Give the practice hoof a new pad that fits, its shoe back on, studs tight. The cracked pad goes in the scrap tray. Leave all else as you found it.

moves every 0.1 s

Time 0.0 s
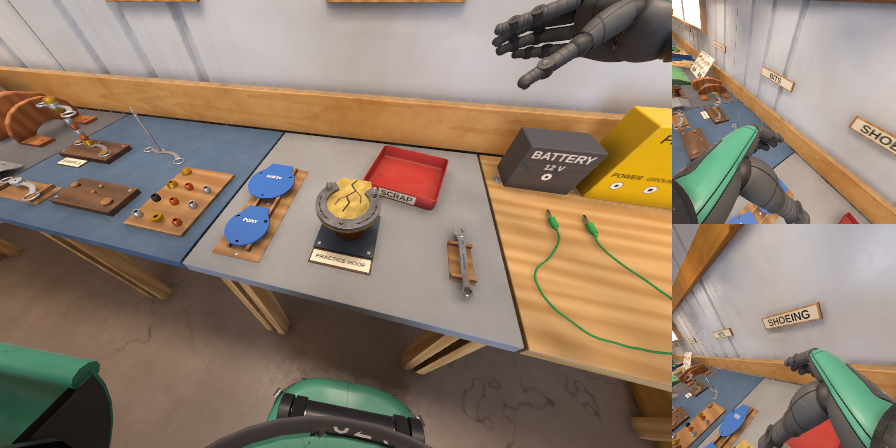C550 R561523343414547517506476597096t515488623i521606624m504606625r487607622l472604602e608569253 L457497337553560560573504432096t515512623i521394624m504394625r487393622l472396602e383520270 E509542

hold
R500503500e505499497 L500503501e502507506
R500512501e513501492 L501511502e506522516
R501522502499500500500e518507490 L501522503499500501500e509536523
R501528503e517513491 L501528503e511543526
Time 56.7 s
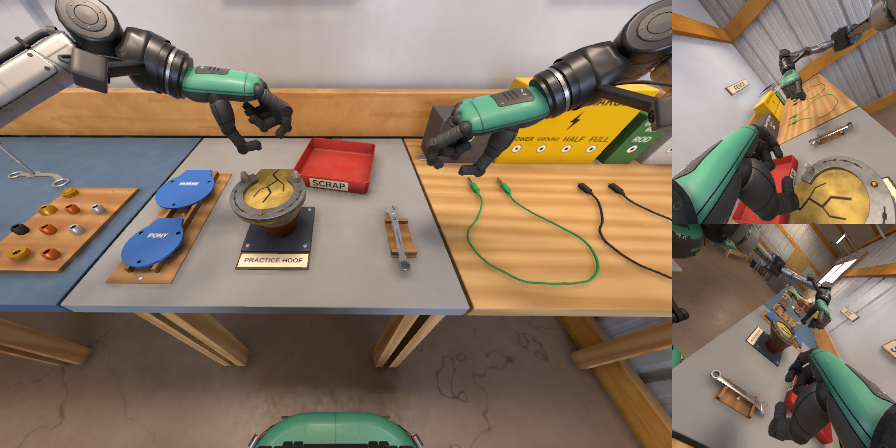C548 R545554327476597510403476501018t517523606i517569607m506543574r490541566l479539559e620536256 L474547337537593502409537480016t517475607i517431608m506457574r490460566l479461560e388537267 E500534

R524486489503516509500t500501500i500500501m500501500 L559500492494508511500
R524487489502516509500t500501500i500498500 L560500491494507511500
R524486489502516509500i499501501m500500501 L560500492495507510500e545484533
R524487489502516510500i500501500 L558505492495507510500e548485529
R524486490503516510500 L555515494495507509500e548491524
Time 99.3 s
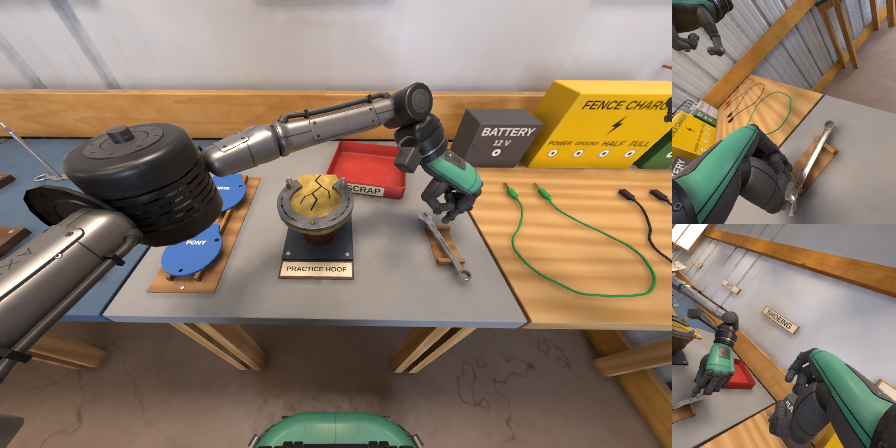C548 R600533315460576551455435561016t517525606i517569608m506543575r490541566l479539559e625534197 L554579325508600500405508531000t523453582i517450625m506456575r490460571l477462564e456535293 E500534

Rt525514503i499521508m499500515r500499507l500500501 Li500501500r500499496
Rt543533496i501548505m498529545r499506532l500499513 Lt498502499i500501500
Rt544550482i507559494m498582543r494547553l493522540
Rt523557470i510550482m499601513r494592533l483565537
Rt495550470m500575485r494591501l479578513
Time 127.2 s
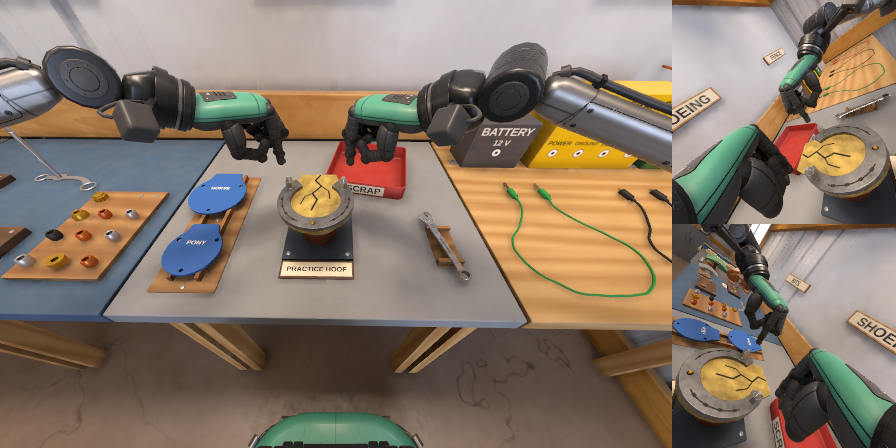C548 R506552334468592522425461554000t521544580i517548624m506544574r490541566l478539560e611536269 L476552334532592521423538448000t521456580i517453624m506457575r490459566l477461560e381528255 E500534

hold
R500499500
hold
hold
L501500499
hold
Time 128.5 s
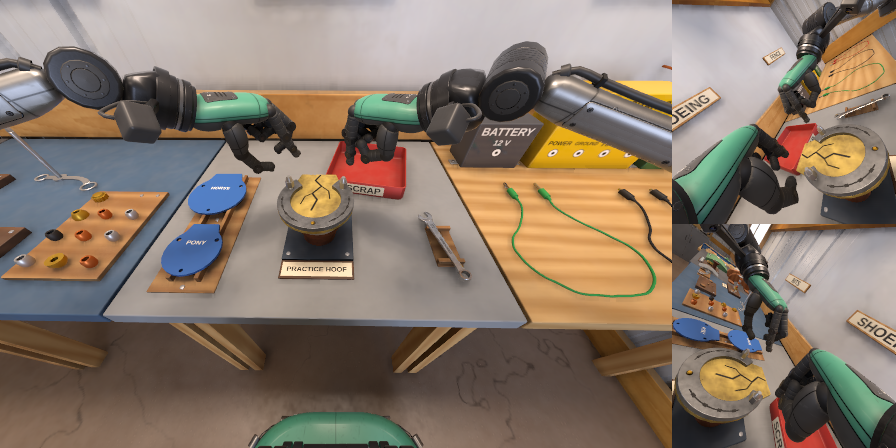C548 R506552335468592522425461554000t521544580i517548624m506544574r490541566l478539560e611536269 L477552334532593521423538448044t517483623i519416629m505434618r490459566l478461560e381528255 E500534

Lt498537506i505474496m501458517
Lt499517498i504485496m501474502
Lt499506498i502493498m501488499
hold
Rt500500502i500503501m500500501
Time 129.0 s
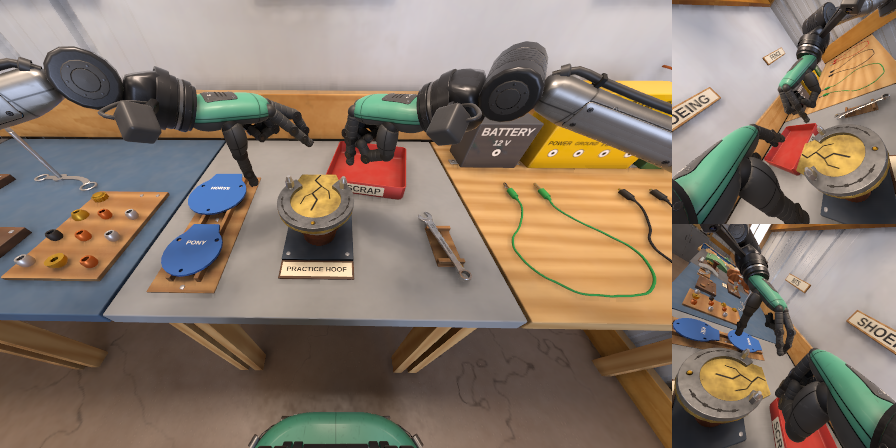C548 R506552335468592522425461554000t521544580i517548624m506544574r490541566l478539560e611536269 L477552334532593521423538448096t515512623i524395625m507394625r490459566l478461560e381528255 E500534

Rt499498517i499517504m500501511 Lm500499500
Rt497481538i501536504m499513533
Rt496458540i502543501m499544547l501500500
Rt496448524i505535497m501557537
Rt498464507i506526495m501547516
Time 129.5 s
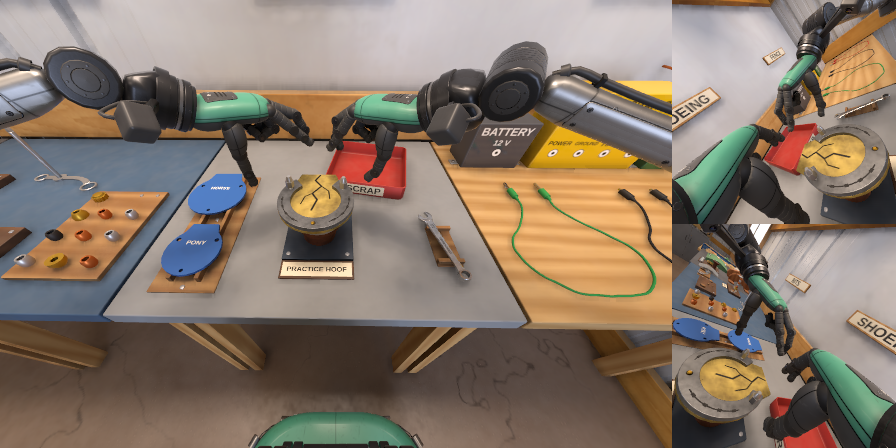C548 R506552335468592522425461554078t516499625i520594627m506591626r490541566l478539560e611536269 L477552334532593521423538448096t515512623i524395624m507394625r490459566l478461560e381528255 E500534

Rt499482498i505515496m501523501
Rt499493498m500509499
hold
R500500499500499500500t500505501i500499500m500496500 L500499500500500501500t500492502i500503501m500503500
R501499499499496497500t500511501i500493500m500489500 L499499499498498502500t500486502i500508501m500508500
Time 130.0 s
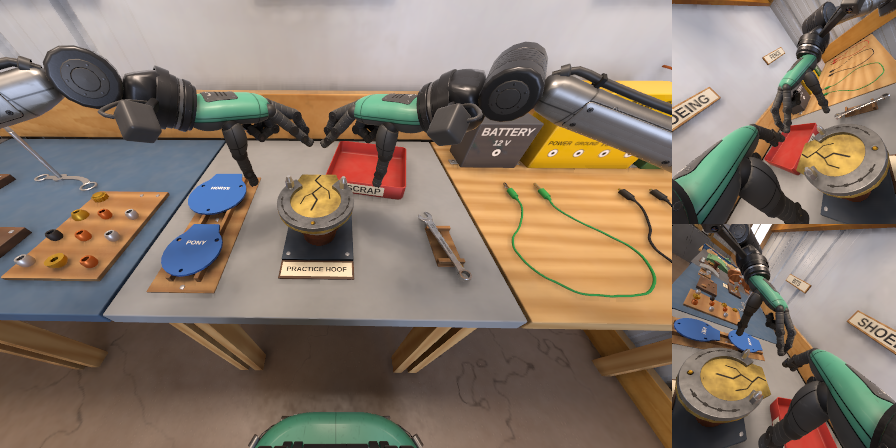C548 R506552334468592521425461554096t515489623i524602625m506605625r490541566l478539560e611536269 L477552334532593520423538448096t515511623i524395625m507394625r490459566l478461560e381528255 E500534

R501499498498492495500t500516501i500490500m500488500 L499498498496495504500t500484501i500511501m500512500
R502498498497489492500t500513500m500488500 L498498497494492507500t500488500i500511500m500512500
R502499497496486491500t500512500i500491499m500488500 L498498496492491509500t500490500i500510500m500512500
R502498497496485490500t500513500i500489500m500488500 L498498496491490509500t500488500i500511500m500512500e506484507
R502498497497485490500t500514500i500489500m500488500 L498498496492489509500t500485500i500511500m500512500
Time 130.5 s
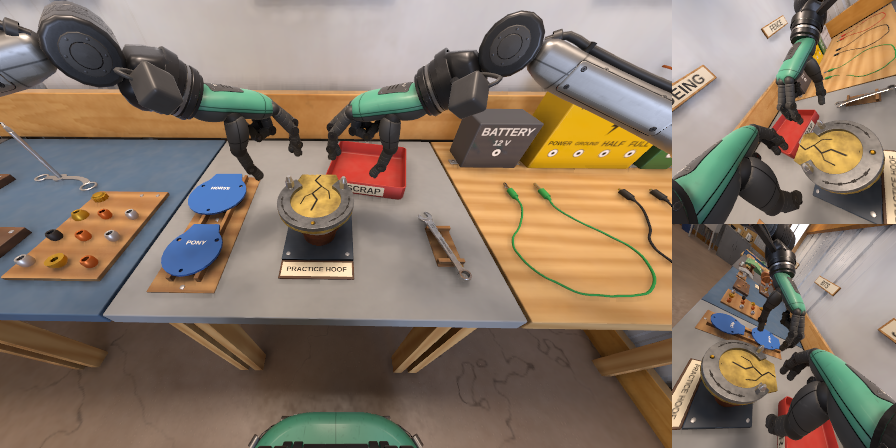C548 R508552333477597511411475539060t515511624i523586625m506585625r490541566l478539560e607535274 L475552332518597513428522435061t515489625i524413626m506413625r490459566l478461560e383523258 E500534

R502498497497485490500t500511500i500488500m500488500 L497498496492489509500t500488500i500510500m500512500
R502498496496485490500t500509500i500488500m500488500 L498499496492490509500t500491500i500511500m500512500
R502498496496485490500t500502500i500489500m500495500 L499499497492491508500t500498500i500512500m500511500
R501498497497486490500t500502500i500495500m500495500 L502499498493492507500t500497500i500506500m500506500
R497500497498489492500t500499500i500499500m500499500 L506501498496495505500t500498499i500502499m500502499
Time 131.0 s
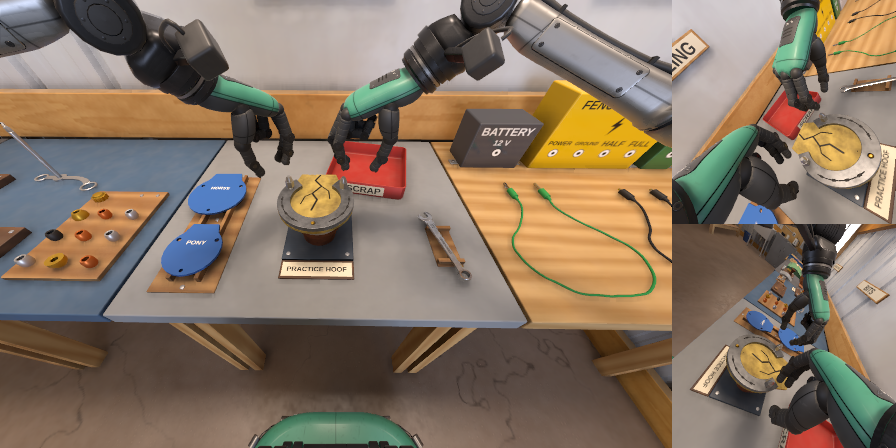C548 R509551331495600501401495513032t515522624i523570626m506570625r490541566l478539560e599532280 L474551330501600500439501420031t515477625i524430626m506430626r490459566l478461560e387517263 E500534

R492502498498493495500t501508498i500497499m500495499r500500499l501500499 L509501498t501488497i499505498m500505498r500500498l501500498
R490503499499497497500t500502500i500498500m500499500l501500500 L508502499t500499500i500502500m500502500r500501500l501500500
R492502500500499499500t500505499i500497499m500498499 L507501500500500500500t501493498i500505499m500504499r500500499l501500498
R493501500t501511498i499494499m500494499r500500497l500501498 L506501500t500505501i500499501m500498501r500500501l500500501
R494501500t500499500i500501500m500501500r500500501l500501500e498497501 L506501499
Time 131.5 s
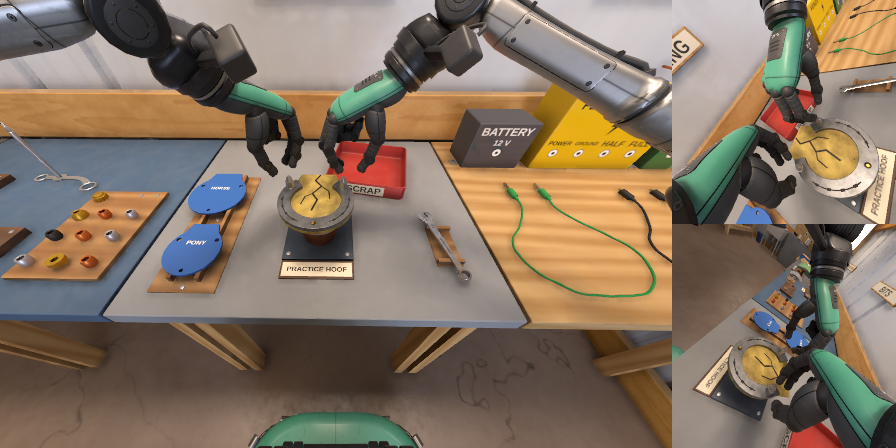C548 R506552331498600500400498508022t516529623i523566625m506566624r490541565l479539559e594531284 L478552330500600500440500420021t515470623i523434625m506434624r490460565l479461559e390515266 E500534

R494501499r500500501l500500501 L506501499i500498501l500500501
R494501499 L505501500t500502501
hold
L501500500
R500499500
R500499500
R500501500 L500501500
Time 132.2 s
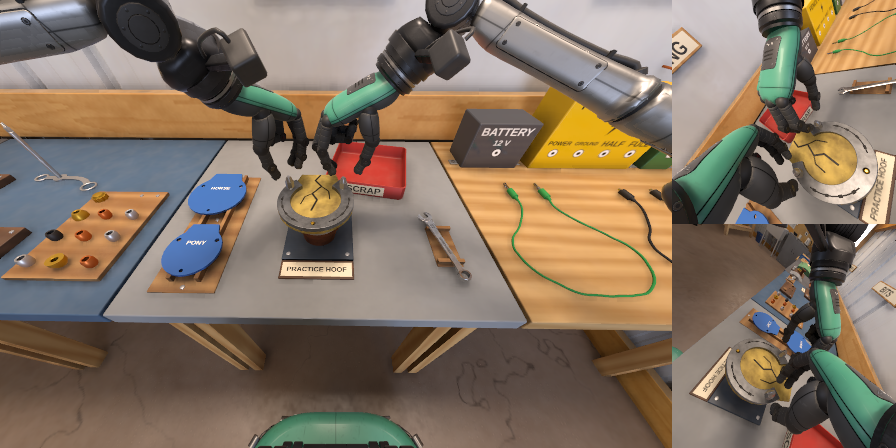C548 R503553330498600500400498508028t515525624i523568625m506568625r490541566l478539560e593530284 L480553330500600500440500420028t515475625i523432626m506431625r490460566l478461560e391515267 E500534

R498508499 L501508500
R496515499 L503515500
R497517499 L502517500
R499514499 L501514500
R500507499 L500508499
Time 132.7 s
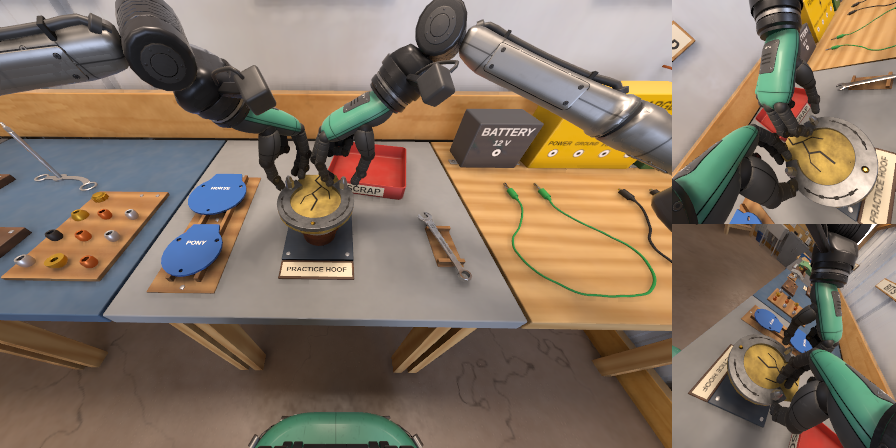C548 R502559330498600500400498508028t515525624i523568625m506568625r490541566l478539560e593533284 L480559330500600500440500420028t515475625i523432626m506431625r490460566l478461560e391517268 E500534

hold
R500500500
hold
Rt500502500i500498500m500498500 Lt500496500i500503500m500503500
Rt500504500i500496500m500496500 Lt500494500i500506500m500505500
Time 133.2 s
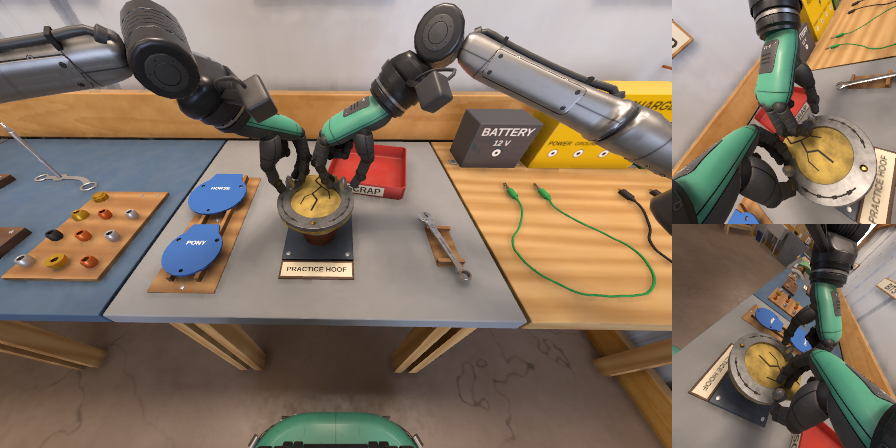C548 R502560330498600500400498508028t515526624i523568625m506568625r490541566l478539560e594534284 L480560330500600500440500420027t515474625i523432626m506432625r490460566l478461560e391518268 E500534

Lt500494500m500505500
Rt500503500i500496500m500496500 Lt500495500i500506500m500505500
Rt500503500i500496500m500496500 Lt500495500i500506500m500505500
Ri500496500m500496500 Lt500495500i500506500m500505500
Rt500503500i500496500m500496500 Lt500500499i500506500m500505500
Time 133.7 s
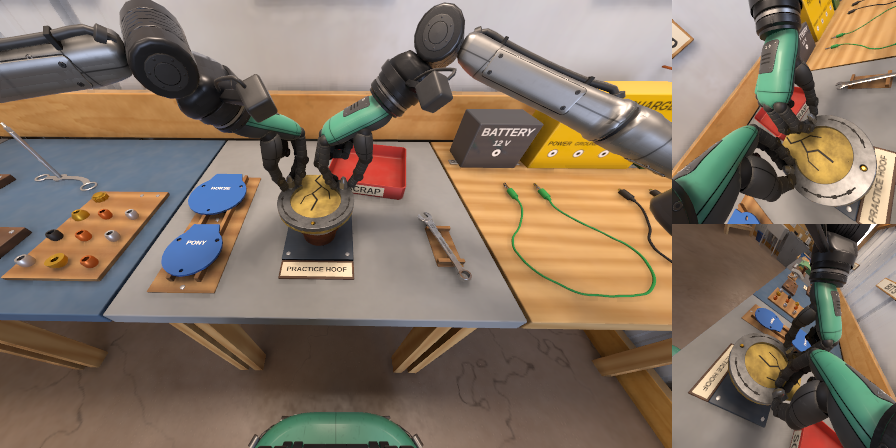C548 R502560330498600500400498508015t515531624i523561625m506561625r490541566l478539560e594534284 L480560330500600500440500420010t515467625i524443626m506441625r490460566l478461560e391518268 E500534

Rt500503500i500496500m500496500 Li500506500m500505500
Ri500496500m500496500 Li500501499m500505500
Rt500498500i500496500m500496500 Lm500505500
Ri500495500m500496500 L500500500t500497499i499505498m500501499
Ri500501500m500496500 Lt501491498i499508498m500502498r500500498l501500498
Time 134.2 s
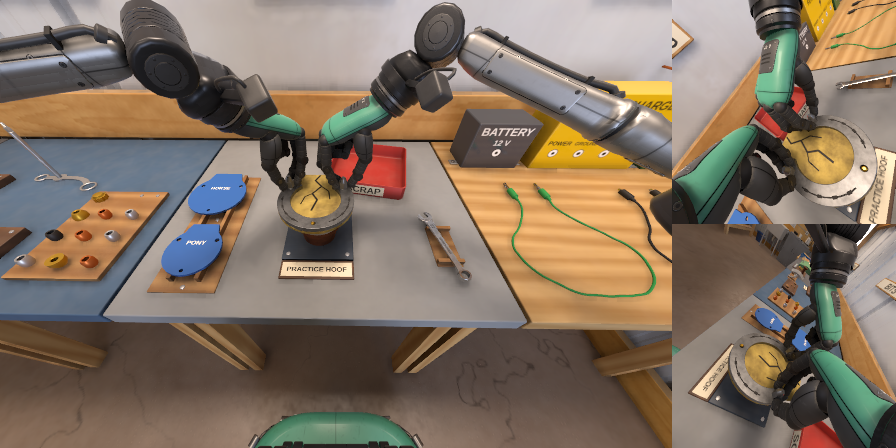C548 R502560330498600500400498508010t515531624i524557626m506555625r490541566l478539560e594534284 L480560330500600500440500420008t515469624i524444625m506447626r490460566l478461560e391518268 E500534

Ri500501499m500496500 Lt501488497i499509498m499503497r500500497l501500497
Rt500502500i500497499m501500500
Rt500508498i499493498m500499498r500500498l500500498 Lr500500497l501500497
Rt501514496i498491497m500496497r500500497l501500497 Lr500500497
Rt501514496i498491497 Li497508497m500502499l501500498
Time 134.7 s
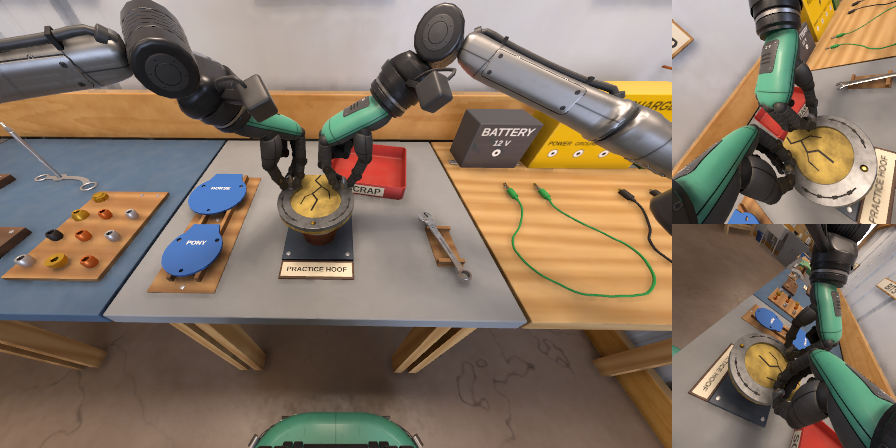C548 R502560330498600500400498508004t515534623i524556625m506551623r490541564l479539558e594534284 L480560330500600500440500420005t514467624i525446626m506447624r490460561l479461555e391518268 E500534

Ri498491497r500500497l501501497 Lr500500497l500500498
Rt502508498i499493498m500500501r500500497
Rt502507498l501501498 Lt503490497r500499497l500500498
Ri498492498r500500497l500500498
Rm500499499l500500498
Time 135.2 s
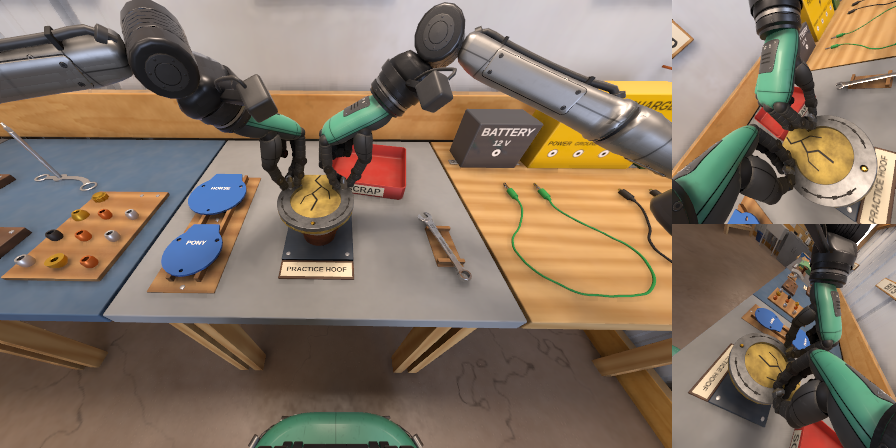C548 R502560330498600500400498508004t515534624i524556626m506550624r490540560l479540554e594534284 L480560330500600500440500420005t514467624i524446626m506447624r490459558l479461553e391518268 E500534

Rt502509498i498491497m500498499r500501497l500500498 Lm500502500r500499499l500499499
hold
Ri498491497r500501498l500501498
R500500500500498500500 L500500500500499500500r499499499l500499499
R501500500500492500500 L500500499500492500500e502493499
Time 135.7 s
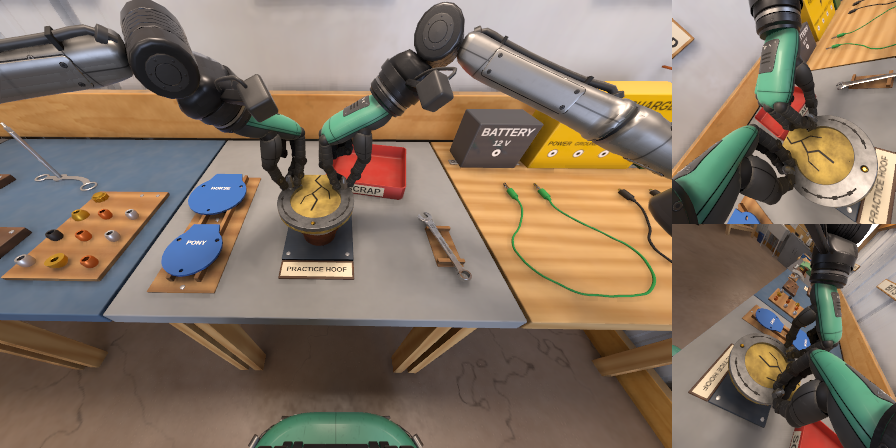C548 R502560330498600500400498506004t515534624i524555626m506550623r490541557l478541551e593534284 L480560330500600500441500419005t514467624i524446626m506447625r490458557l478459551e391518268 E500534

R501500500500485500500t503510497r500501499l500501499 L500500499500484500500
R501500500500481500500t503510497i498490496m500498499 L500500500500480500500
R500499500500480500500t503512497i497489496m499497499r499501499 L500499500500480500500
R500498500501480500500t503509497i497489496m500498499 L500498500500480500500
R501498500501481500500m499500500e486497507 L501497499500481500500
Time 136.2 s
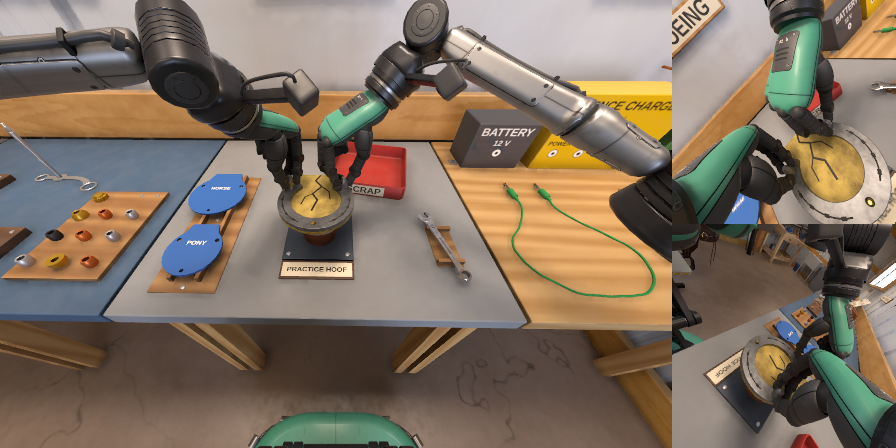C548 R502560330498600500404498473002t515535624i524556627m506548623r490542556l478542551e587535288 L480559330501600500472501404005t514467624i524446626m506447625r490458556l478459551e394514269 E500534

R501496500500485500500m500501501r500501500 L501496499500485500500
R501494500500489500500t502511497i497487495 L501495500500489501500
R501491500501494500500t502512496i497486494m500499499 L500493500500494501500
R501489500i496485494m500498498 L501491499
R501485500500504500500t503511496m500497498 L500489498500504500500
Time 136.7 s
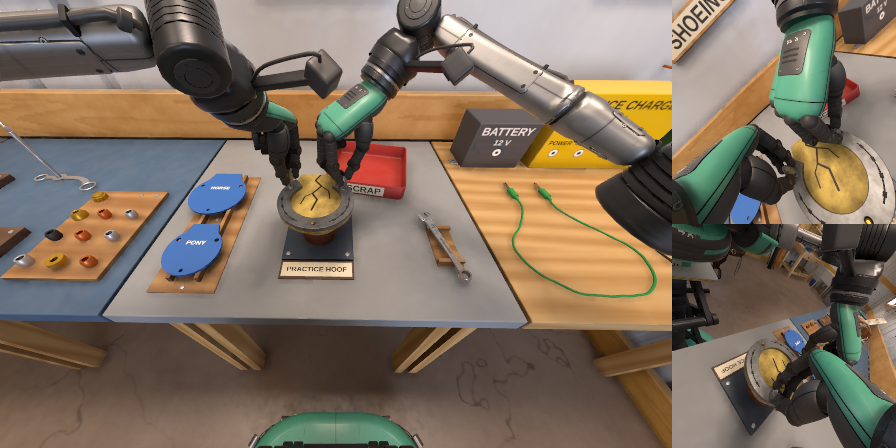C548 R502557330498600500408498460000t515538623i524555626m506548622r490543556l478542550e583534289 L480556330500600501485501401005t514467624i524446626m506447625r490458556l478459551e397511271 E500534

R501486500499507500500i496485495 L500488499500507500500
R501491501500506500500t501508498i498489496m500498500 L500491501500506500500e497497496
Rt500507498i500496499l500500501
R500499500t501509497i499496498m500497499
Rt499499502i500502501m501503502r500497510l501497509 Li497510496m500501499r500499499l500499500
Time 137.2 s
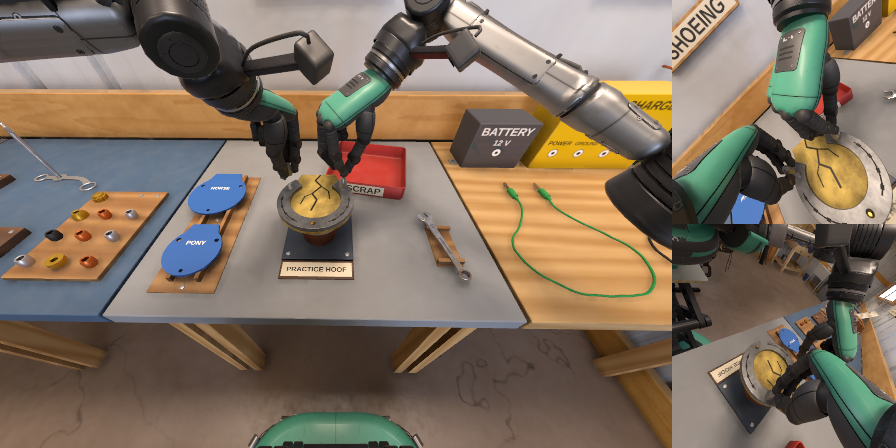C548 R503554330498600500406498466000t516540622i523549625m506547623r490543556l478542551e584532289 L480553330500600501478501402005t514467624i524446626m506447625r490458556l478459551e396510270 E500534

Rt499500502
hold
R500500500500503499500t500494500i501510500m500510501 L496499498500503500500
R500500500500509499500t500488500i501513501m500514501 L490499494500507500500
R500499499499514500500t500486500i500516501m500516500 L483498490500512500500
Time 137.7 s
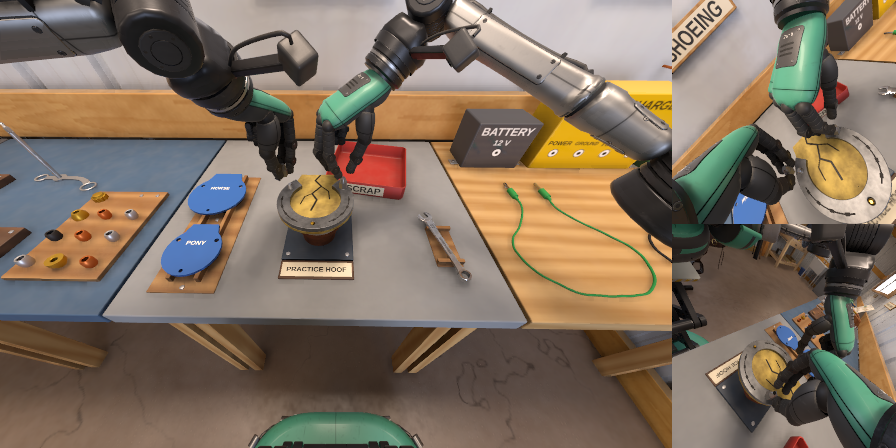C548 R503554330499600500404499474014t515532624i524561626m507561625r490540566l479539560e585532288 L478553329500600500472500404005t514467624i524446626m506447624r490457556l478458551e394511268 E500534

R499499499499518500500i500510500 L478498487500516500500
R500500499500520500500 L476500486500518500500
R500500499500520500500e515494492 L476504484500518500500
R500500500500520500500 L479513480499518500500
R500499500500520500500 L484525476499518500500
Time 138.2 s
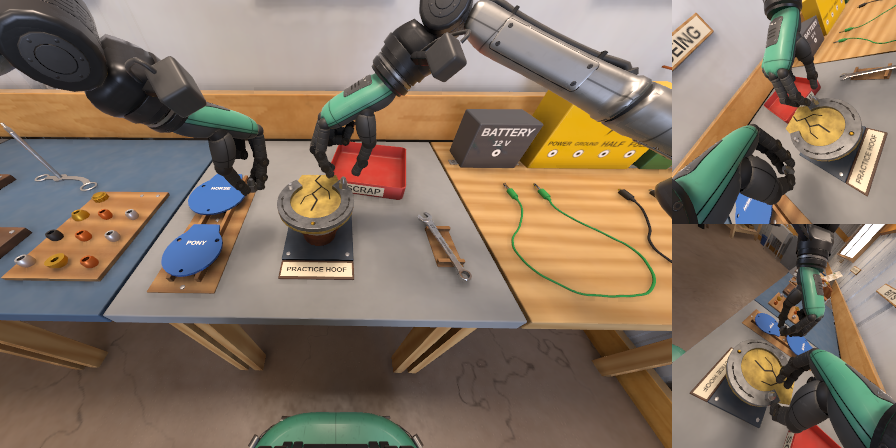C548 R502554330499600500400499509028t515525624i524568626m507568625r490540566l479539560e592530285 L466557320500600500444500417005t514467624i524446626m506447624r490457556l478458551e382519255 E500534

R500500500500520500500 L488535473500518500500
R500499500499520500500 L491540471500518500500
R500500499499520500500 L493543471500517500500
R500500499500520500500 L493546474500515500500
R500500500500520500500 L495545481500510500500t503489497
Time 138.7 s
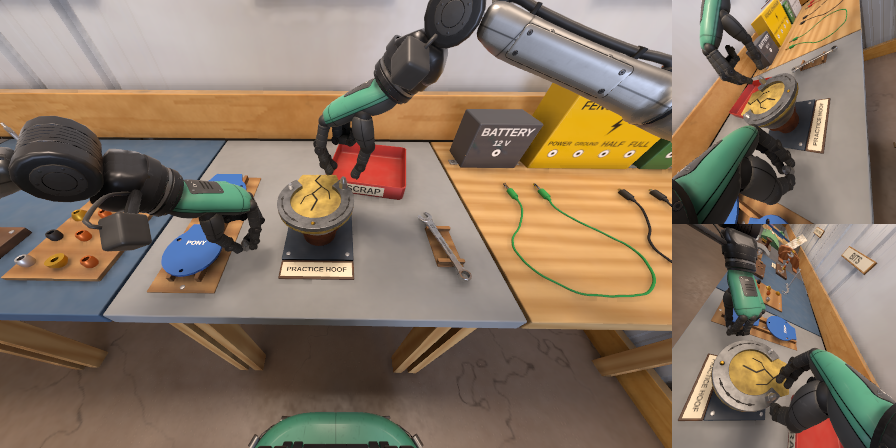C548 R502554330498600500410499543028t515525624i524568626m507568625r490540566l479539560e597528282 L462578307500600500422500437005t514467624i524446626m506447624r490457556l478458551e375530242 E500534

R500501500500520500500e504490496 L497540491500505500500m501500500
R500501500500520500500 L499531498
R500501499500520500500 L500520500
R500501499499520500500 L501510500
R500501500499520500500
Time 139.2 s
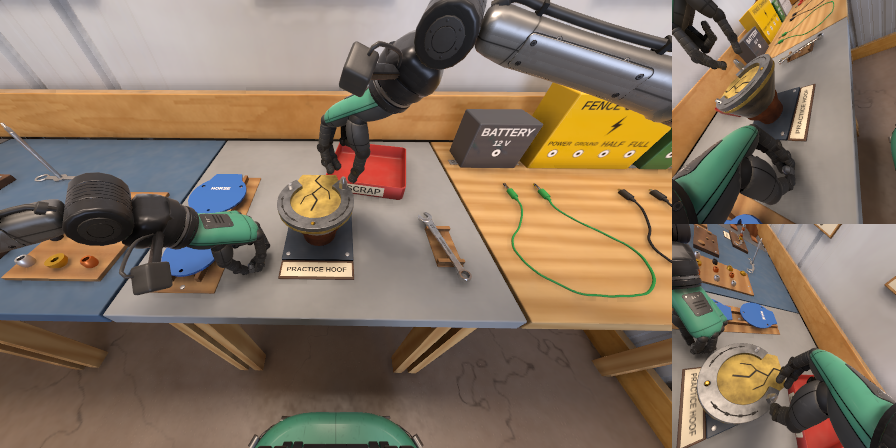C548 R502555330498600499431499572028t515525624i524568626m507568625r490540566l479539560e598524281 L462590306500600501421501439006t514467624i523446626m507447625r490457556l478458551e374533240 E500534

R500501500499520500500 Lt504488497m499501500
R500502500500520499500 Lt504486496m499502500
R500503500500519499500 L499502499t504485495i498511496m500503499
R500505500500515500500e495494502 Lt504484495
R500509499500510500500e497496501
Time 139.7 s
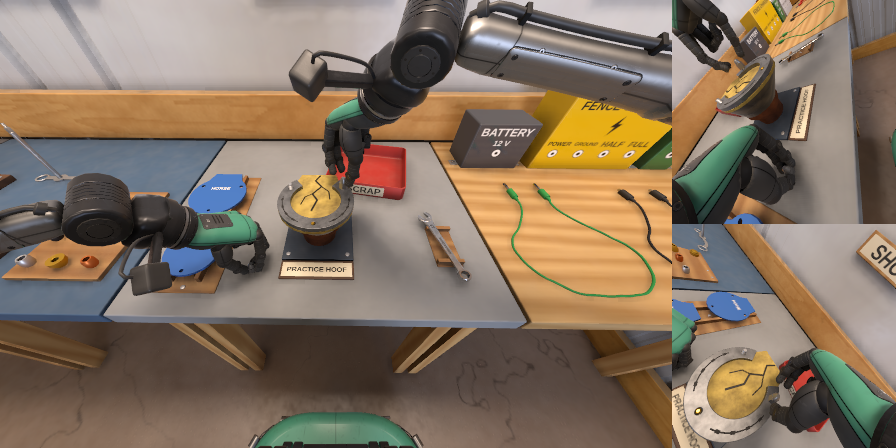C548 R503556330498600500455499589028t515525624i524568626m507568625r490540566l479539560e596521282 L462590306500600501421501439005t514467624i524446626m507447625r490457556l478458551e374533240 E500534

R500513499
R500512500
R500507500
hold
hold
Rt500505500i500494500m500496500 L500501499t502492498i498506498m500501499
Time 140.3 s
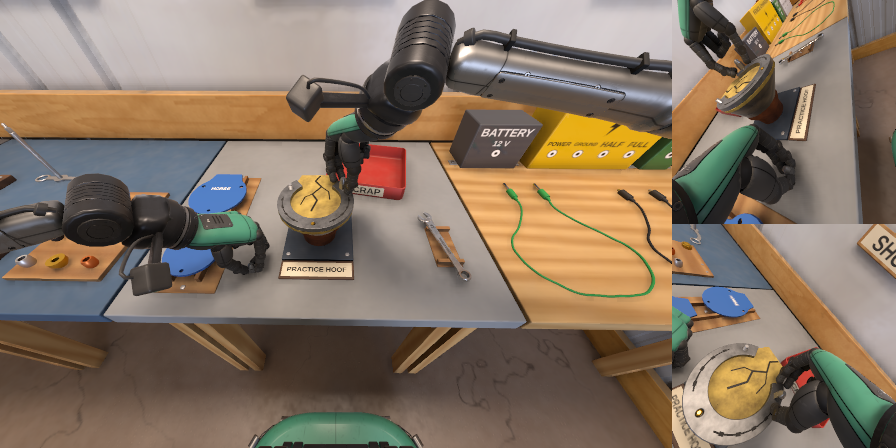C548 R503560330498600500458499591028t515525624i524568626m507568625r490540566l479539560e595522282 L461590306500600501421501439005t514467624i524446626m507447625r490457556l478458551e374533240 E500534

L500500500t500501500i500501500m500501500
Rt500505500i500493499m500495500 Li500499500m500499500
Rt500505500i499498499m500495500 L500500500t500501500i500498500m500498500
Rt500504500m500495500 Lt500501500i500497500m500497500
Rt500505500i500501500m500495500 L500499500t500502500i500496500m500497500
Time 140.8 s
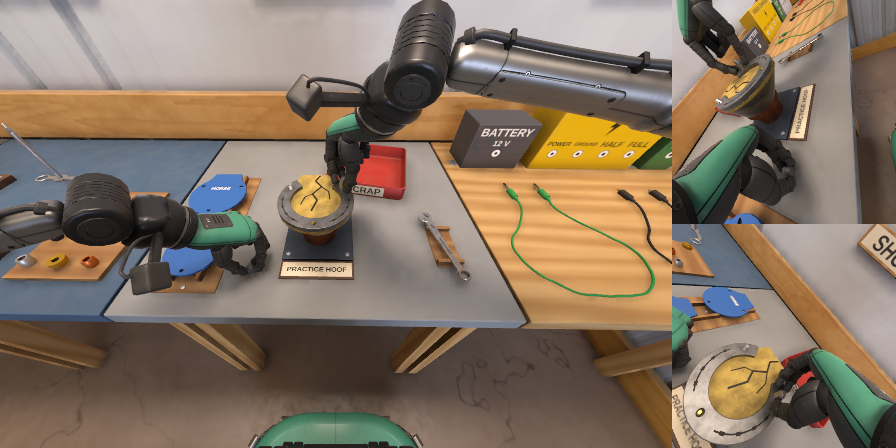C548 R503560330498600500458500591016t515530625i523562625m507561625r490540566l479539560e595522282 L461590305500600501421501439009t514470624i524445626m507445625r490457556l478458551e374533240 E500534

Rt500506499m500495500 L500497500t501508499i500487499m500489500r500501504l501502502
Rt500501499i500501500m500495500 L500495500t501512500i499481499m500485500l500501503
Rm500495500 L500493500t501508500i499487499r500502507l501502505
Rm500495500 L500489501t500502500i500495500l500500504
Rt500506499i500499500m499499499 L500485501t500498500r500499503
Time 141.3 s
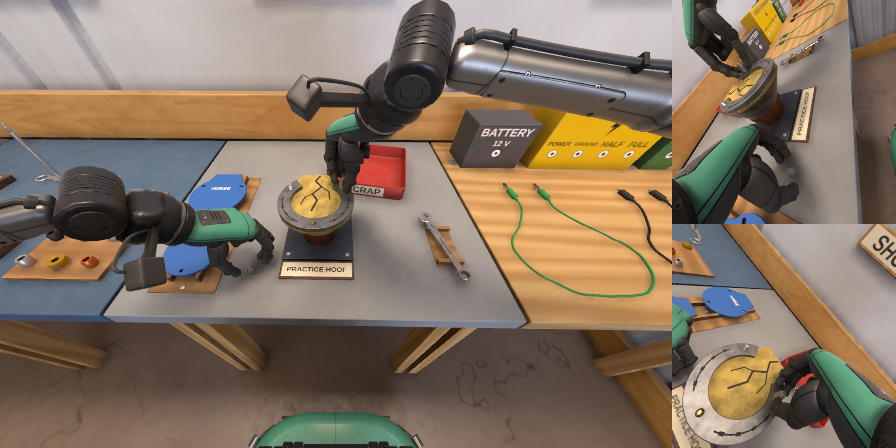C548 R503560330498600500458499591013t515530624i523563625m507554626r490540566l479539560e595522282 L461587305500600500421500439036t515480624i524428625m507430625r490459562l478460556e374533240 E500534

R500500500t501514497i499496499m499498498r500500498l500501498 L501482500r500500502l500500502
Rt501520494i499493498m499495497r500500497l501500497 L500480499r500500502e500492500
Ri499494498m500494497l501500497 L500480500r500501503
Ri500496499m500493497r500500497l501501497 L500487501r500501501l501500501
Rr500500497l501501497 L500496501499500500500r500501501
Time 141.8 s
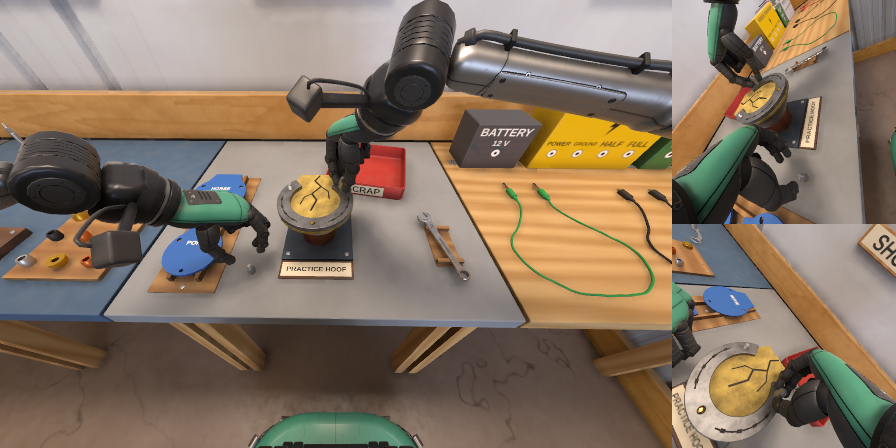C548 R503560330499600500458500591006t516535624i523558624m506553624r490540563l479539556e595522282 L461578305500600501421500439034t515478624i524429625m507429625r490459566l478460558e374530240 E500534

Ll501500501
Rm499495497r500501497l500500498
Rl500500498 Ll500501501
Rr500501497l500500498
Rm500496498l500501498 L499501501
Rr500501498
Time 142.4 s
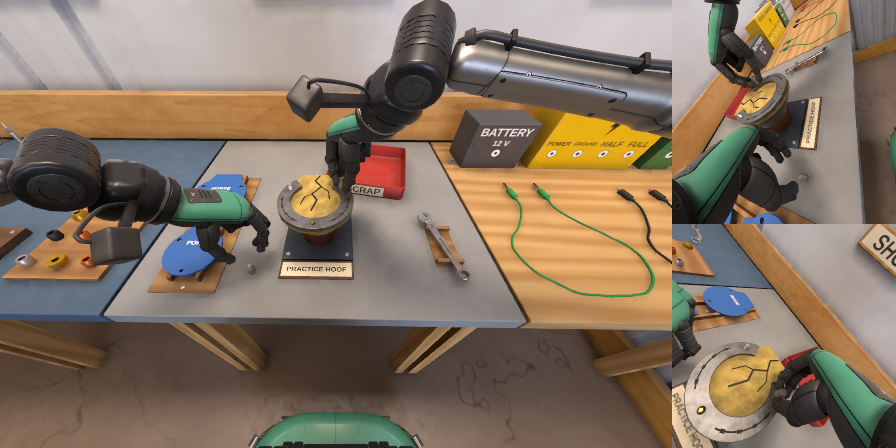C548 R503560330499600500458500591005t516535624i523557624m506552624r490541558l479540552e595522282 L461578305500600500421500439034t515478624i524429625m507429625r490460566l478461560e374530240 E500534

L499501501
Rr500501499l500501499
Ri499497499r499501499 L499500501
L499500501
R499500502500496500500
R499500501500489500500
R500499501501484501500
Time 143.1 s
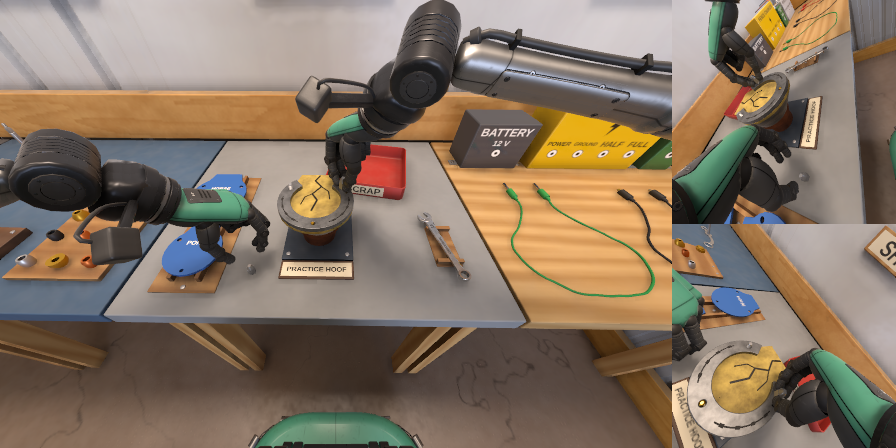C548 R503560330499600499452500588005t516535624i523557624m506552624r489543556l478542551e596523282 L461578306500600500421500439034t515478624i524429625m507429625r490460566l478461560e374530240 E500534

R500499501501481501500
R499499501501481501500
R499499501501481500500
R499499501501480500500
R499499501500480500500
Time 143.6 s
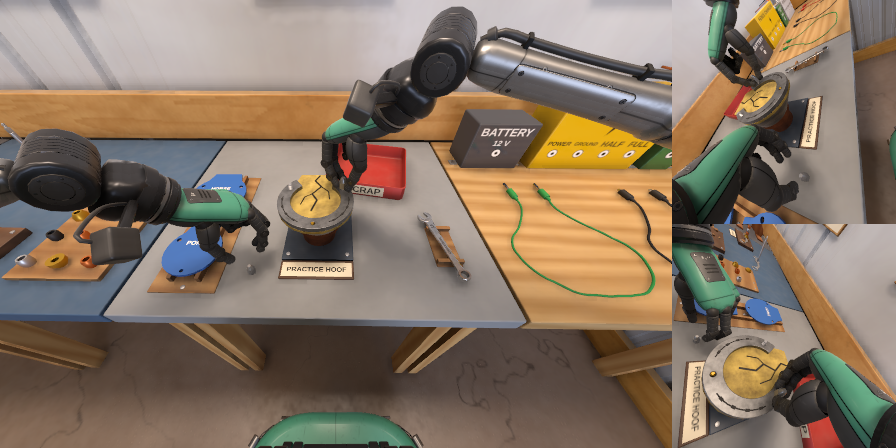C548 R503560330499600500424499565005t516535624i523558624m506552624r489543556l478542551e599526280 L461578306500600500421500439034t515478624i524429625m507429625r490460566l478461560e374530240 E500534

R499499501500481501500e499504501
R499499501501481501500
R499499501501481501500
R498499501501480500500
R498499501500480500500
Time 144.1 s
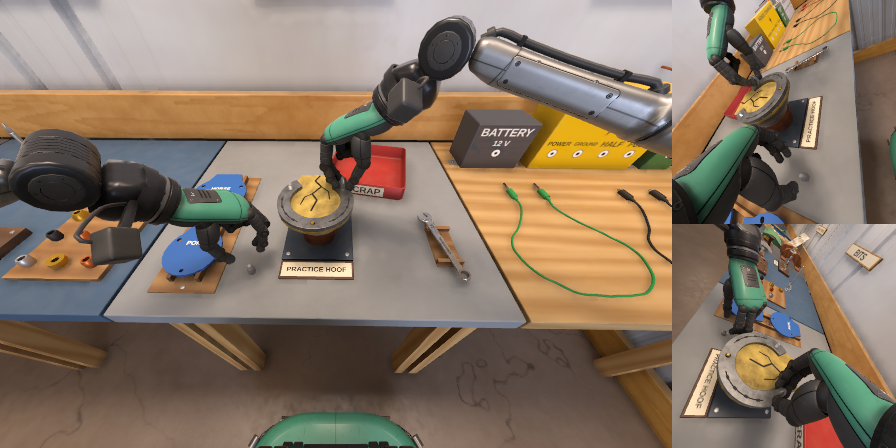C548 R503560330499600500407499536005t517535624i523558624m506552624r489543556l478542551e598530281 L461578306500600500421500439034t515478624i524429625m507429625r490460566l478461560e374530240 E500534

R498499501500481500500
R498499501500481501500
R499499500501481501500
R498499500501480501500e491502506
R498499500501480500500
